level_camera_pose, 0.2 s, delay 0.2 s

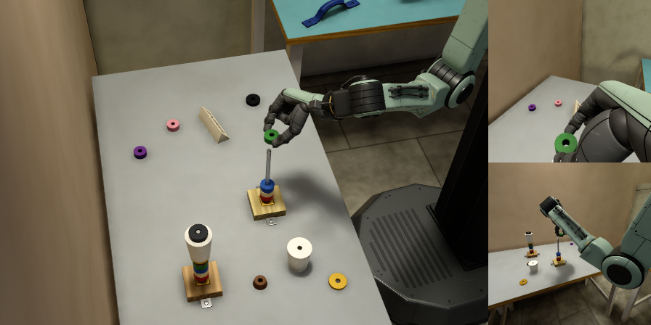R 76 1181 1072, -54 81 -20, -35 0 94, 16, tips 20 31 148, 21 78 150, 8 54 76, -14 52 68. Camera 2228, 1 77 64, 100 -1 0
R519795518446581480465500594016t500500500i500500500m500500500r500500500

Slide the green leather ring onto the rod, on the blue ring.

R518796512445582482468500595001t501509498i501490497r500499501
